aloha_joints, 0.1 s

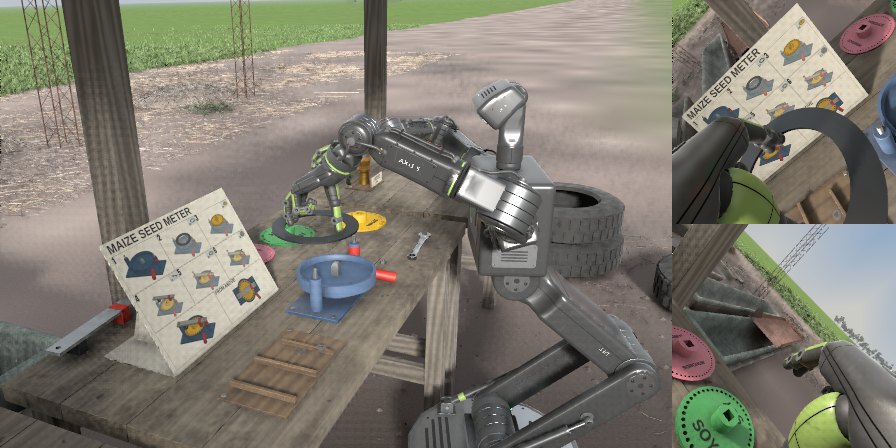R joints 120 69 -98 128 54 -65 61, 500 -249 212, 47 -3 -88, 88 12 47, 96, tips 15 -12 123, 23 106 124, 6 106 125, -10 40 66, -21 39 60. L joints -18 117 43 86 121 -74 -9, 460 388 287, 1 0 -100, -91 40 -1, 94, tips 16 3 126, 24 -106 124, 6 -105 126, -10 -40 66, -21 -39 60. Torso joints 284. Base. Camera 296 1534 714, 10 -93 -35, -99 -10 -2
[-0.319, 2.039, 0.744, 1.501, 2.111, -1.300, -0.149, 0.98, 0.016, 0.003, 0.126, 0.024, -0.106, 0.124, 0.006, -0.105, 0.126, -0.010, -0.040, 0.066, -0.021, -0.039, 0.060, 2.096, 1.211, -1.719, 2.235, 0.936, -1.130, 1.058, 1.00, 0.015, -0.012, 0.123, 0.023, 0.106, 0.124, 0.006, 0.106, 0.125, -0.010, 0.040, 0.066, -0.021, 0.039, 0.060, 0.284, 0.000, 0.000, 0.000]

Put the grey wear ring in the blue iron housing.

[-0.279, 2.075, 0.753, 1.636, 2.123, -1.270, -0.010, 1.00, 0.019, 0.041, 0.107, 0.026, -0.116, 0.120, 0.004, -0.137, 0.113, -0.010, -0.040, 0.066, -0.021, -0.039, 0.060, 2.096, 1.212, -1.719, 2.235, 0.936, -1.130, 1.058, 1.00, 0.015, -0.012, 0.123, 0.023, 0.106, 0.124, 0.006, 0.106, 0.125, -0.010, 0.039, 0.067, -0.021, 0.040, 0.060, 0.284, 0.000, 0.000, 0.000]
